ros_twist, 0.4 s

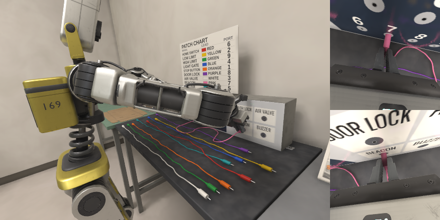R 617 -256 60, 57 1 -82, 2 -100 0, 13. L 597 24 52, 57 0 -82, 0 -100 0, 7. Base. Camera -6 -661 371, 48 84 -26, 85 -52 -12

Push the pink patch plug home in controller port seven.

right_twist: {linear: {x: -0.001, y: -0.001, z: 0.000}, angular: {x: 0.01, y: 0.01, z: -0.01}}
right_gripper: {position: 0.023}
left_twist: {linear: {x: -0.001, y: 0.000, z: -0.002}, angular: {x: 0.00, y: -0.01, z: 0.00}}
left_gripper: {position: 0.022}
cmd_vel: {linear: {x: -0.001, y: 0.000}, angular: {z: -0.001}}
